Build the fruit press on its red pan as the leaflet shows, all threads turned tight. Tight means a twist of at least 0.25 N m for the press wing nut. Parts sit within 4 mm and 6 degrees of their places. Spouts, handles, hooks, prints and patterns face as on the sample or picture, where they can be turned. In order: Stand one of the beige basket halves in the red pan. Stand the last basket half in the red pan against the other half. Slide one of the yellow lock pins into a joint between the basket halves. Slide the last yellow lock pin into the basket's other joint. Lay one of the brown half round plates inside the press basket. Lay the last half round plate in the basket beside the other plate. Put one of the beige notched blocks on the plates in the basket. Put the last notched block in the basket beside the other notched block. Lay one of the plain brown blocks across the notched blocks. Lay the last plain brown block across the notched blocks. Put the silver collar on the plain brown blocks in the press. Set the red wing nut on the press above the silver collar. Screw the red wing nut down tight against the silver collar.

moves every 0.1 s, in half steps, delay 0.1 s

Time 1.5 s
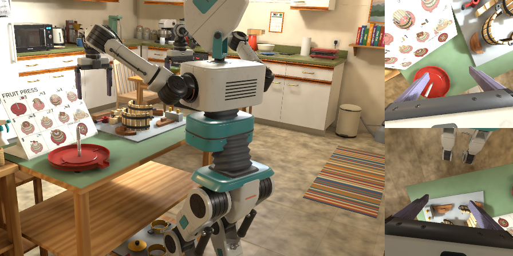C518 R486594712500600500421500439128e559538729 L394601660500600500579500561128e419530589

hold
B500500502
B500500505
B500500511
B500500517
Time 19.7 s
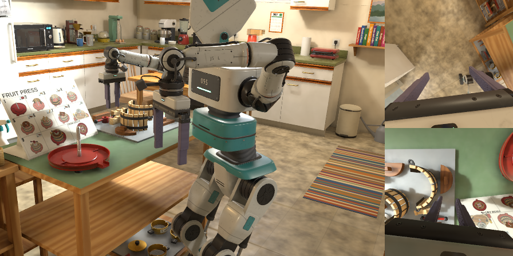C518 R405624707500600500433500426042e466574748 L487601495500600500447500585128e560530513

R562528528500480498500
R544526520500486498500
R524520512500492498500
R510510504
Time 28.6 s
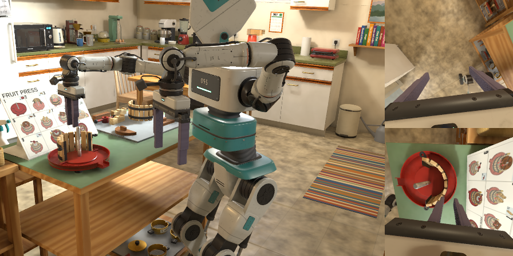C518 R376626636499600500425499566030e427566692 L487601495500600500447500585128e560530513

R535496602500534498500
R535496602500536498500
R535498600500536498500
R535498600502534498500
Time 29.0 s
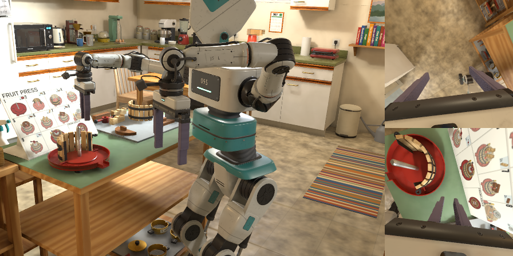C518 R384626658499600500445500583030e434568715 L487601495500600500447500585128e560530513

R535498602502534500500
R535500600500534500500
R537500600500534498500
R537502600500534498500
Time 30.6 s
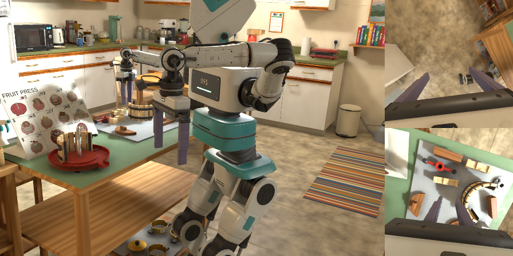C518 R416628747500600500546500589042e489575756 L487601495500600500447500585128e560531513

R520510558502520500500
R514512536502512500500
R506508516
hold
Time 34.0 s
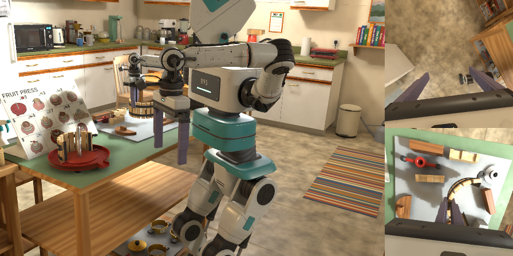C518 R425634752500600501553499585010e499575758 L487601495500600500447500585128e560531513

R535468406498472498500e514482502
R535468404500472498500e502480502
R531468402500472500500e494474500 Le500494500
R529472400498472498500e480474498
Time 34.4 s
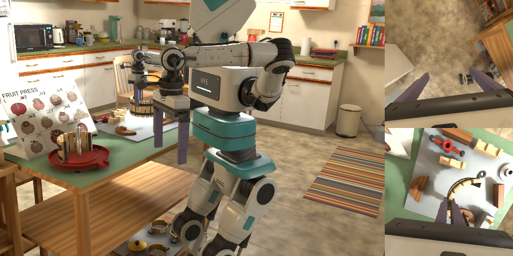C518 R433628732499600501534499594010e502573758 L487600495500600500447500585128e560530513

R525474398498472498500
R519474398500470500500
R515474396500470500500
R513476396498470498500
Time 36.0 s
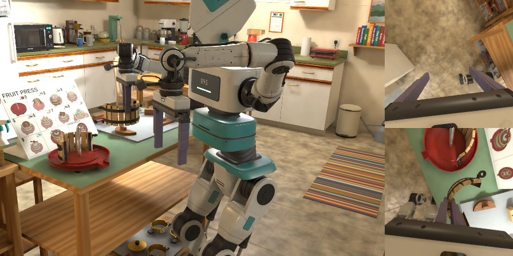C518 R432612641501600501446500584010e434569714 L487601495500600500447500585128e560531513

R459502402498470502500e472484412
R457510406498472502500e478494412
R453516408498472502500e484500416
R450524410498472502500
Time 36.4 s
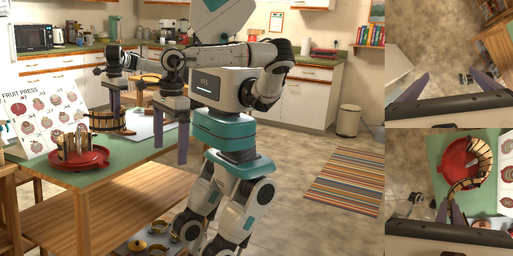C518 R423614620500600501429500571010e427565694 L487601495500600500447500585128e560531513

R450536416500474502500
R452548424500478502500
R460560440498482502500
R470566458498488502500
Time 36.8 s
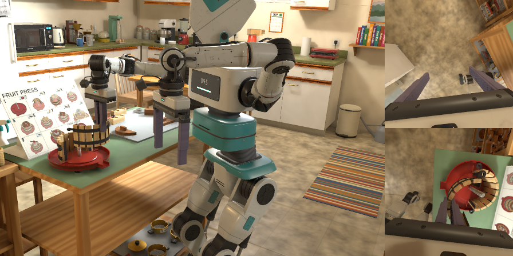C518 R413623602500600501417500556010e426567676 L487601495500600500447500585128e560530513

R482554480498494500500
R492536494
R498516500
R500504502500500502500
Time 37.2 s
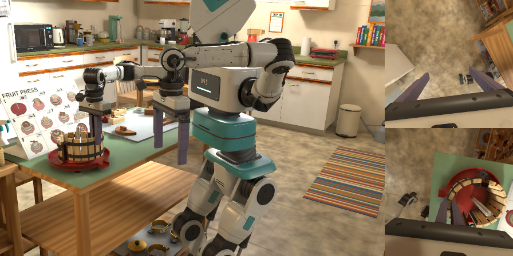C518 R410633598500600500415500553010e426572670 L487601495500600500447500585128e560530513

hold
hold
hold
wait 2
R498510500
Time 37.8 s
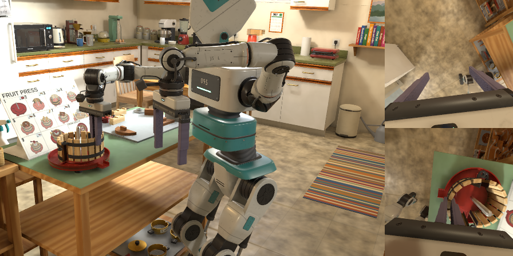C518 R410634598500600500415500552010e426573671 L487601495500600500447500585128e560530513

R496522500502498500500
R494524504
R490518506
R484510510
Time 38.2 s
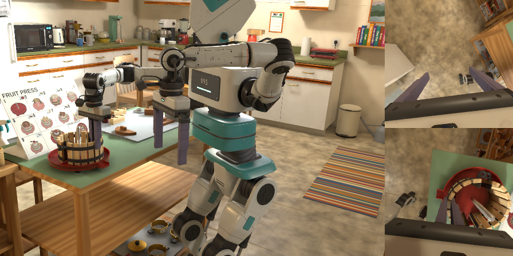C518 R408638598500600501414500552010e426575670 L487601495500600500447500585128e560530513

R482502512
R482498512
R484498510
R490498506
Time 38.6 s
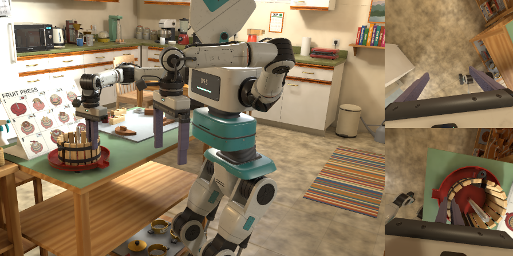C518 R405639601500600501414500552010e426575672 L487601495500600500447500585128e560530513

hold
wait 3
R500500502500500500520
hold
hold
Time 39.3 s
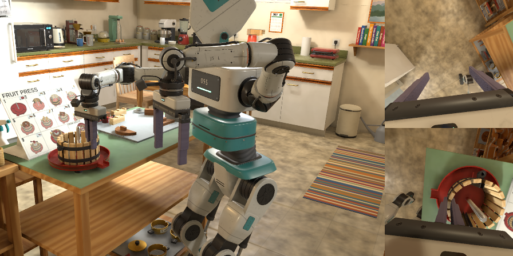C518 R404639601500600500415500552010e426575673 L487601495500600500447500585128e560530513

hold
R500500500
hold
hold
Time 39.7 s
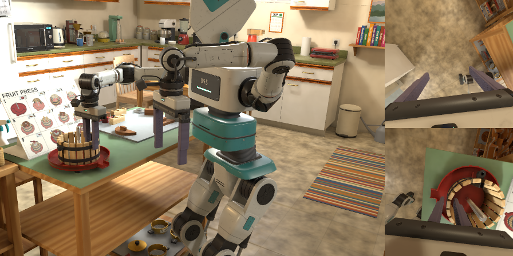C518 R404639601500600500415500552030e426575673 L487601495500600500447500585128e560530513

hold
R500488500
R500472500
R500452498
R500434498
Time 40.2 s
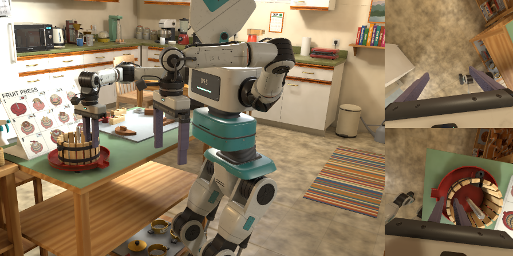C518 R404636601500600500414500552030e426574673 L487601495500600500447500585128e560530513

R500426500
R500428500
R500446500
R500466500
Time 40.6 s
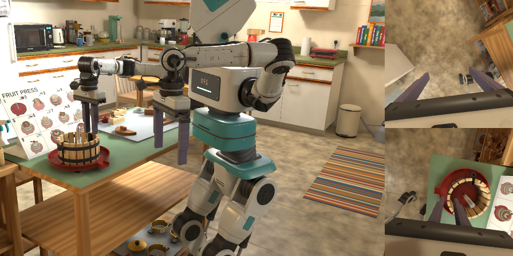C518 R404621601500600500414500552030e426567671 L487601495500600500447500585128e560530513

R500484500
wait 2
R500500500
B500500499
B500500492
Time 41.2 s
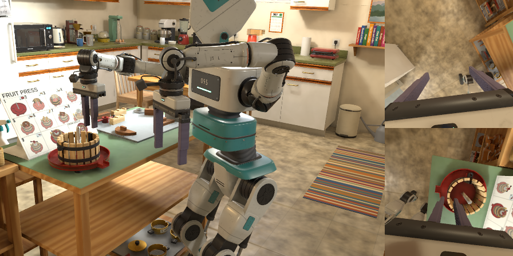C518 R404616601500600500414500552030e427565670 L487601495500600500447500585128e560530513

B500500478
R500500502 L498500502 B500500462
R498500504 B500500449
L496498502 B500500440
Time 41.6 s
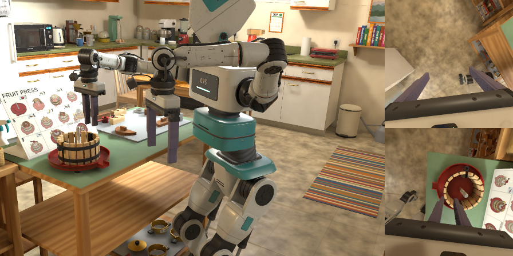C518 R402616610500600501418500557030e429565678 L479601499500600500453500588128e553530512

R500500502 B500500434
B500500431
B500500432
B500500438
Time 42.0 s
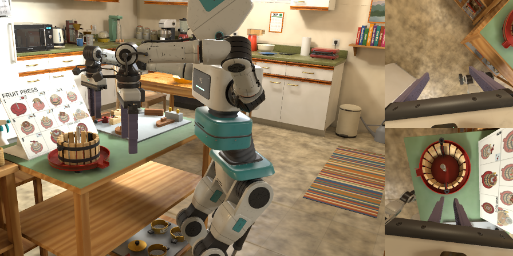C518 R400616639500600500431500572030e440565701 L453601515500600500471500596128e528530514

B500500447
B500500459
B500500473
R499500498 L501502497 B500500488
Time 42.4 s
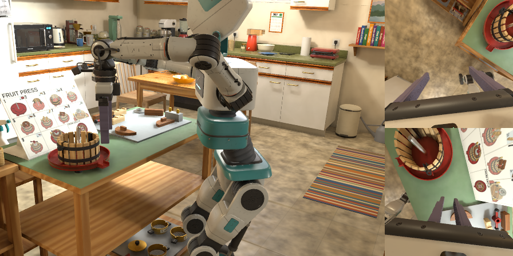C518 R402616663500600500444500583030e452565717 L434600532500600500487500599128e508530518

R500500496 L503502496
L503500496
hold
hold
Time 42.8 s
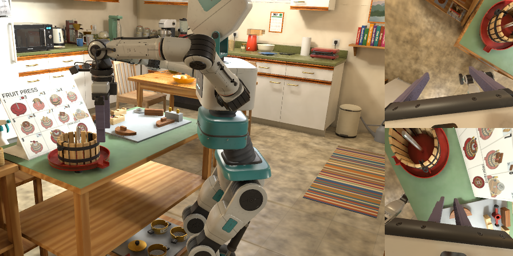C518 R403616666500600500445500584030e454565719 L432601534500600500489500599128e506530519

hold
hold
R507494510
R517490521500498500500
R535490541500496500500
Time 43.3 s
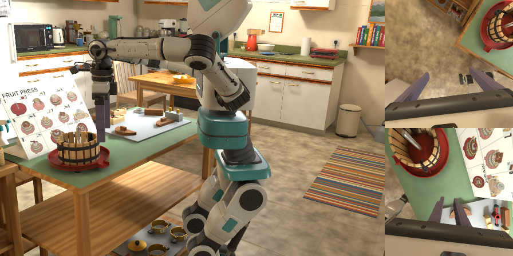C518 R404616667501600500445500584030e454565720 L432601534500600500489500599128e506530519

R551494560500494500500
R559500574500492500500
R564506578499492498506
R564508578499492498500
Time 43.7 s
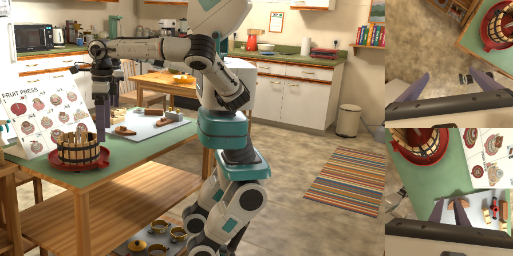C518 R414615679500600500442499581030e461566734 L432601534500600500489500599128e506530519

R561508573501492497500
R550506558501494497500
R539506546
R538508546501496497500
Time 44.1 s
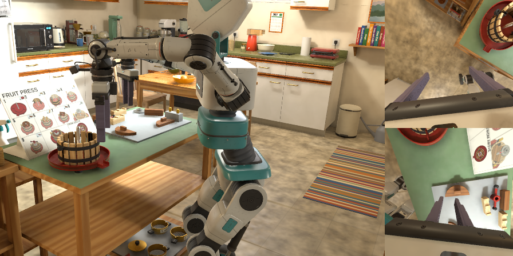C518 R426616694500600500437500578036e473568750 L432601534500600500489500599128e506530519

R544508555502494499500
R556510566500494500500
R565512576499492498500
R567514581499492498500
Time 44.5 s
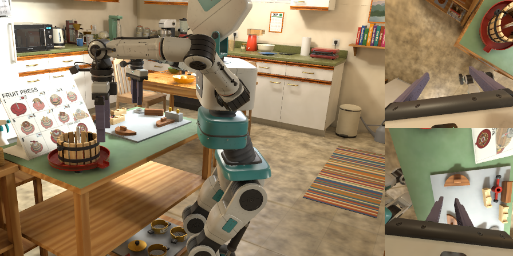C518 R436618706500600500435499576036e485570760 L432601534500600500489500599128e506530519

R565514582500492500500
R565516582502492499500
R567518581501492497500
R567518581499492498500
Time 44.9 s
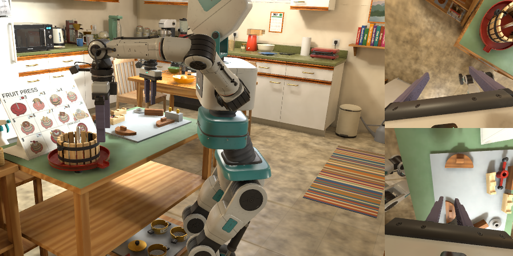C518 R451621724499600500430500571036e508572769 L432601534500600500489500599128e506530519

R567518581500492500500
R566518579502492499500e606508499 Le500500500
R565520580502492499500e600510492
R565524580501492497500e597506485
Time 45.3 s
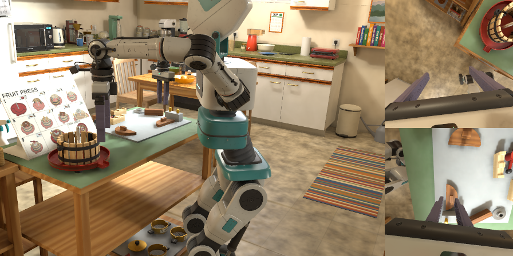C518 R466625742499600500426500567036e534573771 L432601534500600500489500599128e506530519

R566526579501492497500e590504480
R558528572500494500500e579506476 Le500502500
R551528562500494500500e563502474
R534526544e541502483
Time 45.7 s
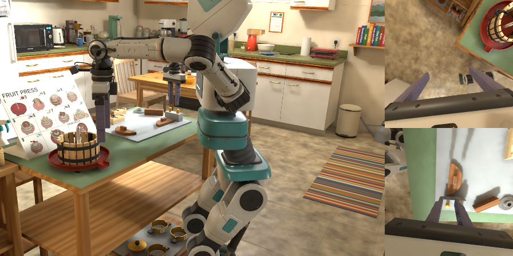C518 R480631759500600499422500563036e554574767 L432601534500600500489500599128e506531519

R520522524502498499500
R507512510
hold
R500500500
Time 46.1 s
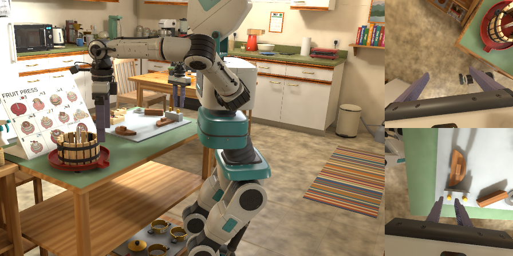C518 R485636765500600500421500561036e560575764 L432601534500600500489500599128e506530519

hold
R500500500
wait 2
R498508501
R498516501
R498524501
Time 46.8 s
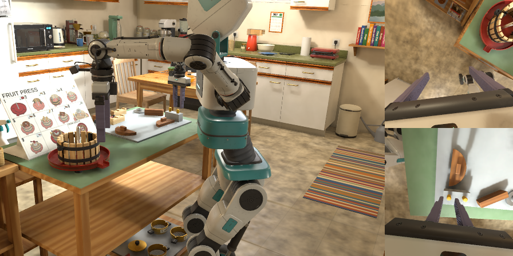C518 R485637765500600500421500561036e560574764 L432601534500600500489500599128e506530519

R498530501
R499526498
R500518500
R500508500
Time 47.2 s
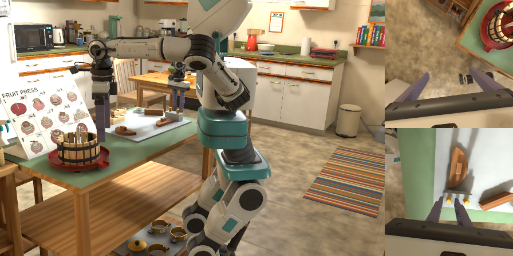C518 R485642765500600500421500561036e560574764 L432601534500600500489500599128e506530519

hold
hold
R500500500500500500464
hold
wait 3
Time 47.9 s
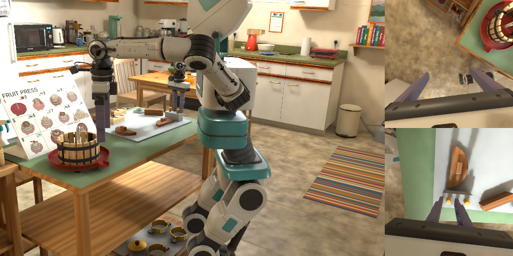C518 R485643765500600500421500561036e560574764 L432601534500600500489500599128e506530519

hold
hold
hold
R500490500
R500478500
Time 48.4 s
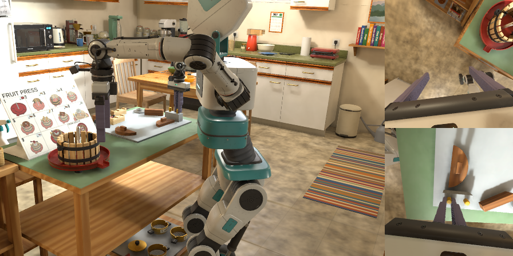C518 R485643765500600500421500561015e560574764 L432601534500600500489500599128e506530519

R500472500e500508500
R500470500
R500468500
R499468498
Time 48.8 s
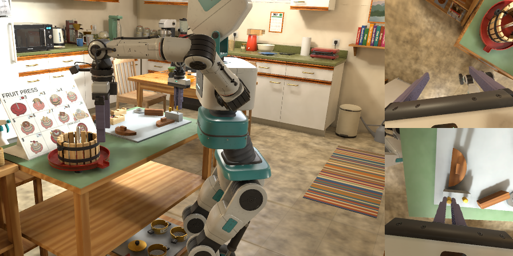C518 R484637765500600500421500561015e560575764 L432601534500600500489500599128e506530519

R492472488
R484474475500498500500
R469478453
R456480430
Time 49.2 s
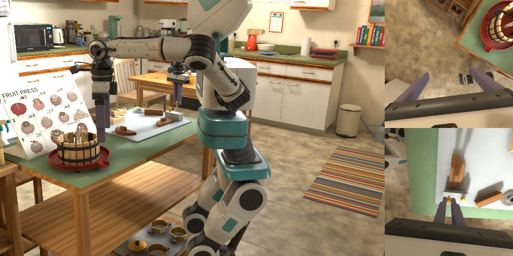C518 R483631763500600500420500560015e557574765 L432601534500600500489500599128e506530519

R447484417500498500500
R444486409e414500523
R441488408498498501500e402504518
R442488410498496501500
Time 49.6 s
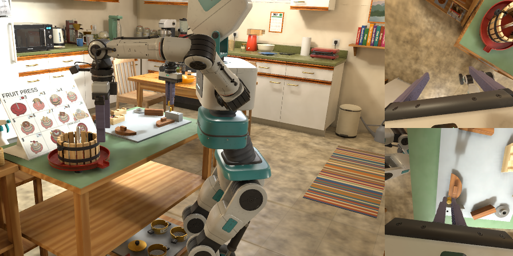C518 R472627745500600501420500560015e541573770 L432601534500600500489500599128e506530519

R444490409
R442490410498498501500
R441490408498498501500
R441492408
